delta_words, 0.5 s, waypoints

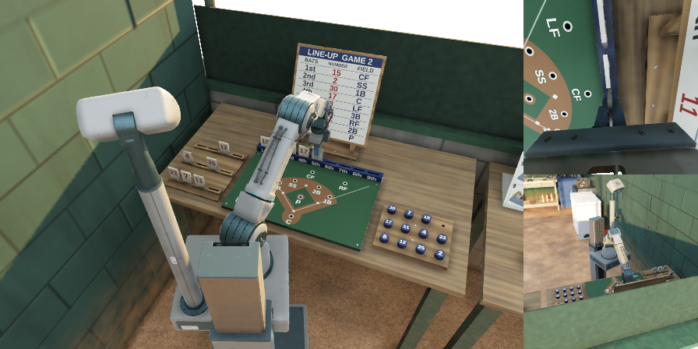R 174 1104 1206, 0 100 0, 41 0 91, 5. Base. Camera 1990, -4 71 70, 100 5 0

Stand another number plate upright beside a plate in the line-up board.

R down 11 close 5 B500500500
